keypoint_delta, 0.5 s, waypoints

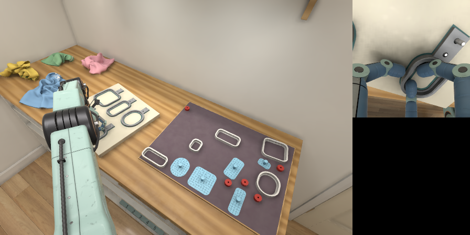R -369 703 561, 7 100 -6, 73 -10 -68, 20, tips 0 -19 133, 16 9 133, -15 9 133. Base. Camera 1551, 3 72 69, 100 -4 0

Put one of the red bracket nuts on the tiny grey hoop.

R500438500497501504503500497t500501500i500501500m499501500 B500500500
